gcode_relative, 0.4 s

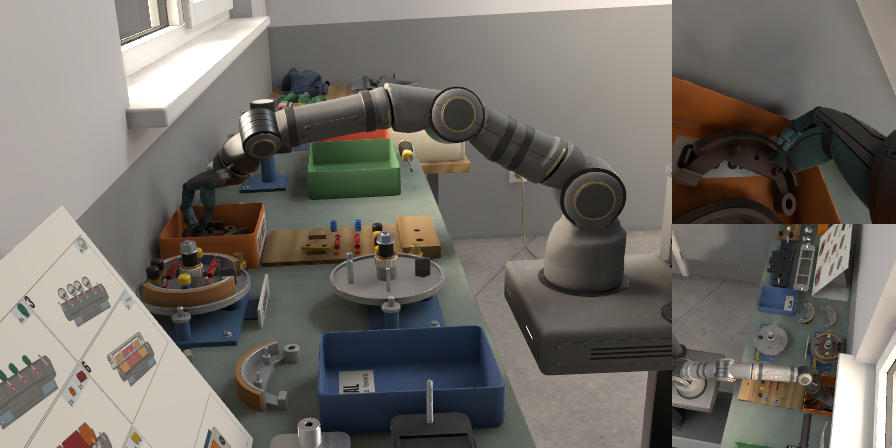R 725 -28 38, 19 0 -98, 82 -55 16, 4, tips 13 30 104, 19 48 105, 6 47 105. Base. Camera 452 1192 463, 2 -94 -34, -100 -1 -5

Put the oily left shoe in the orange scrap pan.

G91 G1 X-0.3 Y0.5 Z-8.2 A0.0 B0.0 C0.0 S0.0
M100 (thumb) -1.3 0.0 -1.0
M100 (index) -0.3 0.9 0.1
